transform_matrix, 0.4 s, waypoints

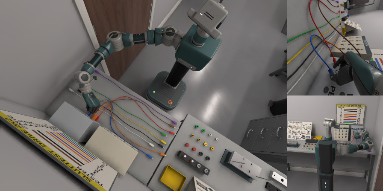R 703 -320 79, 68 2 -73, -2 100 1, 9, tips 15 30 124, 15 64 126, 6 43 71, -10 41 62, -22 39 57. Base. Camera 704 -1 1003, -28 -11 -95, -55 84 6
matrix: -0.733 -0.020 0.680 0.703 -0.009 1.000 0.020 -0.320 -0.680 0.009 -0.733 0.079; gripper: 0.009; thumb: 0.015 0.030 0.124; index: 0.015 0.064 0.126; middle: 0.006 0.043 0.071; ring: -0.010 0.041 0.062; little: -0.022 0.039 0.057
base: 0.000 0.000 0.000

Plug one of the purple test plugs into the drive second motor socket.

matrix: -0.653 0.452 0.608 0.598 0.333 0.892 -0.305 -0.355 -0.680 0.003 -0.733 0.096; gripper: 0.010; middle: 0.006 0.044 0.073; ring: -0.010 0.041 0.066; little: -0.021 0.040 0.059
